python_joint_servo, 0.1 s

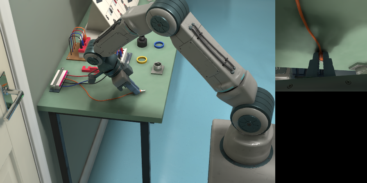R joints 11 39 -11 98 -16 72 148, 449 -210 17, -53 -19 -82, 34 -94 0, 8. Torso joints 421. Base. Camera 200 1034 1066, 15 -75 -64, -99 -17 -3
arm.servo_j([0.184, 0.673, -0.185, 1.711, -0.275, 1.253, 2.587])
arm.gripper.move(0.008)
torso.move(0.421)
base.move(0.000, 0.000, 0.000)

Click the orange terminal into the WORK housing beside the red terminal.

arm.servo_j([0.206, 0.614, -0.175, 1.751, -0.254, 1.204, 2.554])
arm.gripper.move(0.000)
